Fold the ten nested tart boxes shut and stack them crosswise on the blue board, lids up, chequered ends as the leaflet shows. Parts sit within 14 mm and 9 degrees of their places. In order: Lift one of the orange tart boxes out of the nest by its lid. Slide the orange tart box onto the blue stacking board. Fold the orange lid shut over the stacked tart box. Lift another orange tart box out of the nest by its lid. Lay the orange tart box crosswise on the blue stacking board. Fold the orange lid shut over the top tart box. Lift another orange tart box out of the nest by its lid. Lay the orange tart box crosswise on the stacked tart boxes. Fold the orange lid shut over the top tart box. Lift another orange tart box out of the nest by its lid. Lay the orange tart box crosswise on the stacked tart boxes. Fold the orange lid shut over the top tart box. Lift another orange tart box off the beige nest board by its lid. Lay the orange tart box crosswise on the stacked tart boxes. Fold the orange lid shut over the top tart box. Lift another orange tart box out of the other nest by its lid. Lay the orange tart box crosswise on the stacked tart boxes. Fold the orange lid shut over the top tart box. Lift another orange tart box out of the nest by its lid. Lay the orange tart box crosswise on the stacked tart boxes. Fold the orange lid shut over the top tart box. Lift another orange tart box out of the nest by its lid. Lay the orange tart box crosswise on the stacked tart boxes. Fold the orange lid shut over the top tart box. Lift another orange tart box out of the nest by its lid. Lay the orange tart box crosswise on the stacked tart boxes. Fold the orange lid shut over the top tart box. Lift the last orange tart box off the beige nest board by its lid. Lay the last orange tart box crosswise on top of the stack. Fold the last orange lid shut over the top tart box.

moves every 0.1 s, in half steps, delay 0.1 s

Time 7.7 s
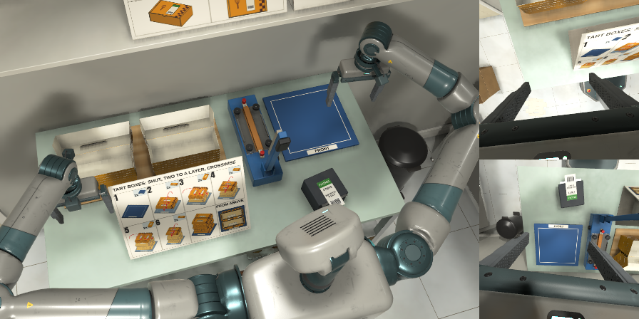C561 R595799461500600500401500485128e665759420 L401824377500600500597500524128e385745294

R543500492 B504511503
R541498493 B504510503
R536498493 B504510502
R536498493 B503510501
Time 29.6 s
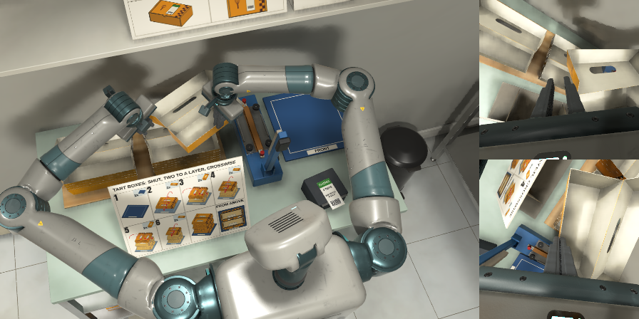C561 R495823454492599509432487573001e586760441 L440821448513591540563461568022e381772354

L509552505523514460500
L508552502523514460500e471562426
L507552504524514458500
L507552504525514459500
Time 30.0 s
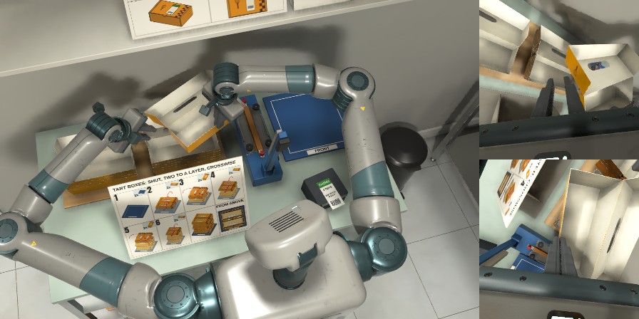C561 R495823454492599509432487573001e586760441 L442830449536580548556440557022e376782342

L512550507525514459500
L527548518523512463500
L547544531521510466500
L566524554516508477500
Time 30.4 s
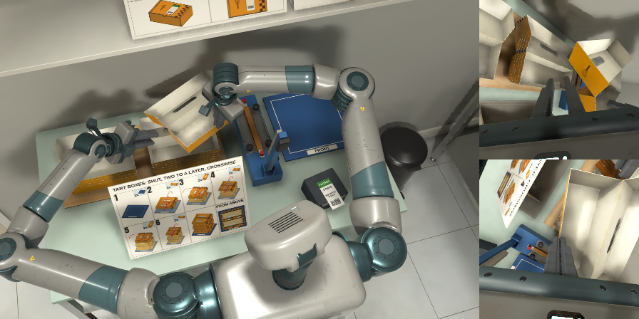C561 R495823454492599509432487573001e586760441 L445838451556563554545422544022e375793336

L572500568508504486500
L541458574e528498573
Re498496499 L502422565
L481390546
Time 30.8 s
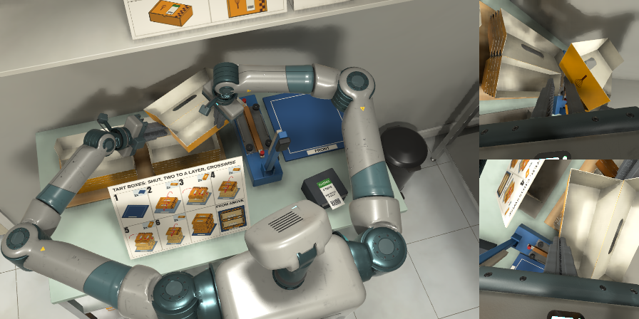C561 R496824455492599510434487574001e586759441 L452835462560558555541418540022e379795346

L483372525
L507368495
L533374470
L557396445
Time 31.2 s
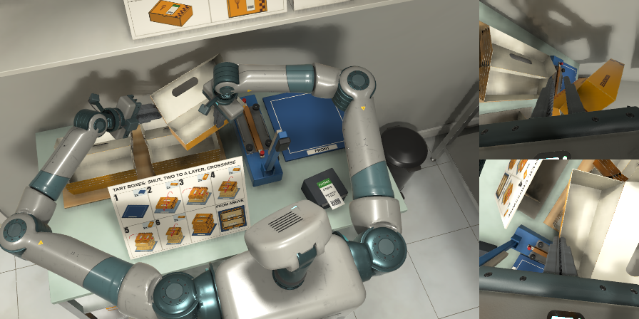C561 R495823455491599510435487575001e587759441 L451815464561557555541418540022e379787348

L570422429
L568456428
L555478439e494482487
R503498499500498500500 L534492460
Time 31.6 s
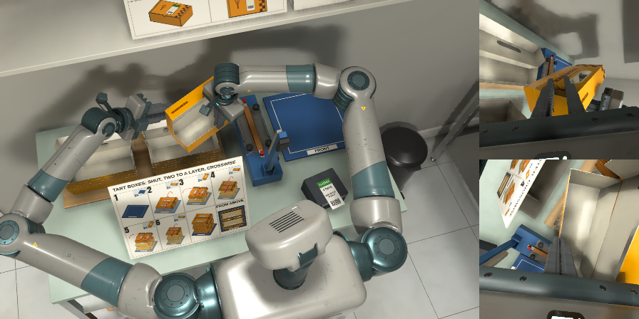C561 R495823454491599509433487573001e586759441 L461806454560557556541418540022e377782344

R503498499
L510500490
L507498495
hold
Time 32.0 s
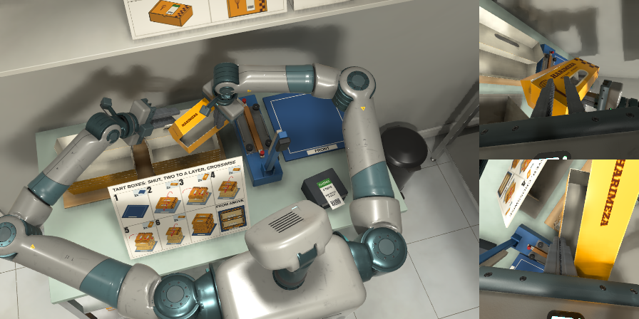C561 R495824454491599509432487572001e586759441 L463806451560557556541418540022e376781344

hold
L486490488
R506496501500504500500 L463482479
R522502510500506500500 L432470466
R543508522502508501500 L407466461
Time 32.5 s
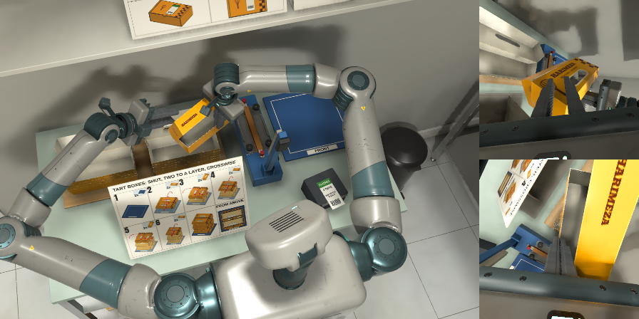C561 R495823454491599509432487572001e587759441 L460804450560557555541418540022e375780339

R573518537502510501500 L391486468497504505500
R598524551501512503500 L385516481494506515500
R614530558501514503500 L384546494492508523500e495500484
R620534564501516503500 L383566503490508526500e499500497
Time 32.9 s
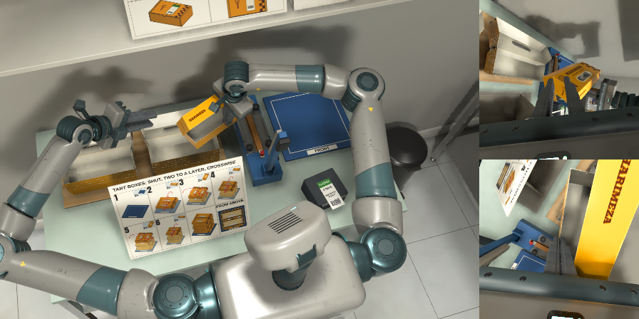C561 R506826461491599510436486576001e599762441 L442803445559561553545421541022e372780331

R622534565501516503500 L383574507490508529500
R623532563502516501500 L379578507489508531500
R623530563503514502500 L379578507488508533500
R623530563503514502500 L379580507488508533500
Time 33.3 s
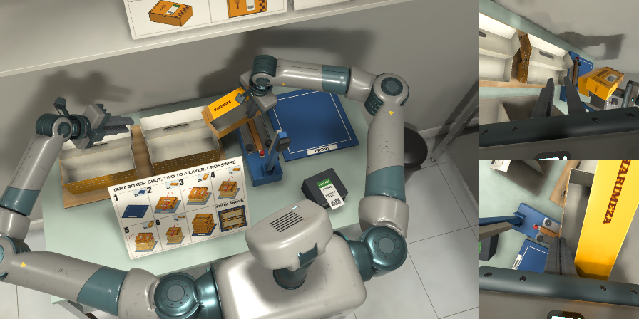C561 R526832472491599512443485581001e616766439 L422815446551572547559431542022e373781332

R625532564502514504500 L380578508490508534500
R624532566501516503500e578520475 L379578510491506532500
R624534566501516503500 L379576510493506533500e511502538
R620538564502516501500 L379578510493508533500
